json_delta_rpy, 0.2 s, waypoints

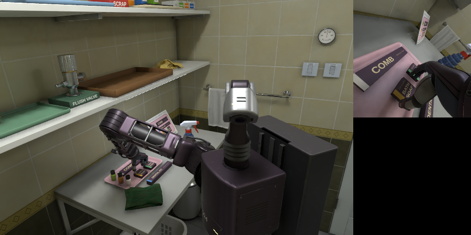R 204 -596 891, 0 0 -100, -73 -69 0, 59, tips 12 3 104, 20 75 106, 6 75 105, -8 34 55, -18 33 49. Base. Camera 368 444 1564, -32 -87 -37, -93 36 -4

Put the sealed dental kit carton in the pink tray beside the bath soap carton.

{"arm": {"position": {"x": -17.8, "y": 5.9, "z": 5.4}, "rotation": {"roll": 0.0, "pitch": 0.0, "yaw": 15.5}, "thumb": {"thumb_x": 0.1, "thumb_y": -0.5, "thumb_z": 0.0}, "index": {"index_x": 0.0, "index_y": 0.5, "index_z": 0.0}, "middle": {"middle_x": 0.0, "middle_y": 0.2, "middle_z": 0.0}, "ring": {"ring_x": -0.5, "ring_y": 0.4, "ring_z": -0.4}, "little": {"little_x": 0.3, "little_y": 0.1, "little_z": 0.5}}, "base": {"forward": -0.1, "left": 0.1, "turn_left": 0.0}}
